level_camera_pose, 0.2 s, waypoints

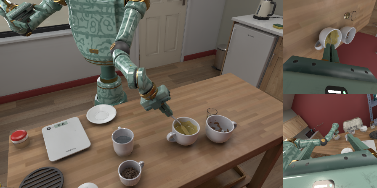R -466 246 941, 86 7 -50, -49 34 -80, 110. L 113 547 651, 61 79 2, 79 -61 -8, 3. Camera 697, 0 57 82, 100 0 0
R383561485586507450451534420110 L528637413561579502579439492003

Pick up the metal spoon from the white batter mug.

L532627414545589500587456479000
